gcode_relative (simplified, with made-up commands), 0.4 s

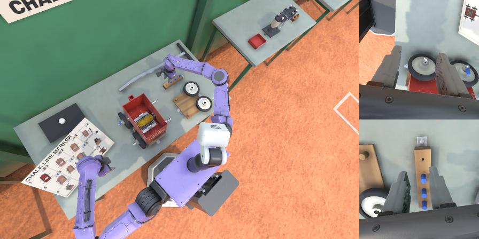R 581 -366 136, 0 0 -100, 100 4 0, 30. L 347 286 261, -2 -25 -97, 100 -8 0, 52. Base. Camera 128 198 1321, 13 -33 -93, -68 -71 15

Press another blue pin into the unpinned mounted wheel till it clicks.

T1 G91 G1 X1.0 Y-28.0 Z-27.5 A-0.2 B-0.1 C1.8 S30.5
